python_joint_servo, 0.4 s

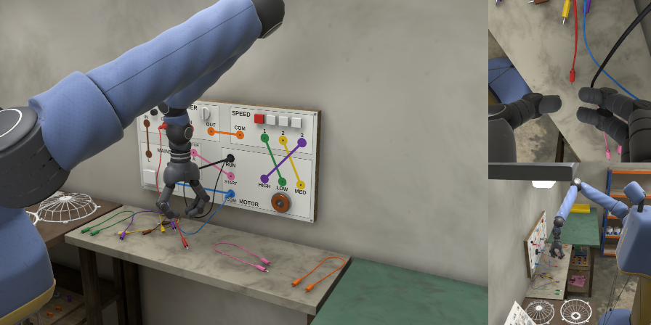R joints 118 21 -131 112 -53 13 -153, 701 -81 931, 0 -1 -100, 86 -51 0, 21, tips 0 -22 158, 15 21 160, -15 21 160. Torso joints 700. Base. Camera -398 -933 1526, 83 48 -29, 50 -87 -1
arm.servo_j([2.056, 0.359, -2.292, 1.953, -0.926, 0.232, -2.673])
arm.gripper.move(0.021)
arm.move_thumb(0.000, -0.022, 0.158)
arm.move_index(0.015, 0.021, 0.160)
arm.move_middle(-0.015, 0.021, 0.160)
torso.move(0.700)
base.move(0.000, 0.000, 0.000)

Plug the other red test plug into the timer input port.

arm.servo_j([2.048, 0.347, -2.310, 1.943, -0.901, 0.213, -2.819])
arm.move_thumb(0.000, -0.023, 0.159)
arm.move_index(0.015, 0.021, 0.161)
